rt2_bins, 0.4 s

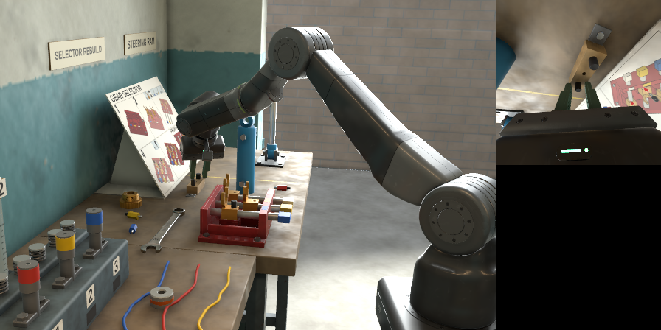R 592 -572 39, 16 -44 -88, 94 33 0, 24. Base. Camera 389 910 477, 4 -96 -27, -100 -5 3

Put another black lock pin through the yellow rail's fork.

0 128 128 128 128 128 128 255 128 128 128
